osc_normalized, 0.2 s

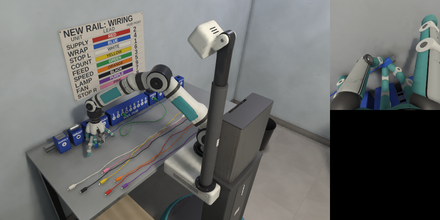R 581 325 16, -4 13 -99, 95 31 0, 13, tips 0 -14 146, 107 -35 134, 8 12 147, -8 12 146, -108 -35 134. Base. Camera -408 812 969, 57 -60 -57, -72 -69 1

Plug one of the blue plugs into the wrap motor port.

[0.001, 0.003, 0.085, 0.000, 0.000, 0.000, 1.00, 0.000, 0.000, 0.000, -0.021, 0.006, 0.015, 0.000, 0.000, 0.000, 0.000, 0.000, 0.000, 0.025, 0.009, 0.022, 0.000, 0.000, 0.000]
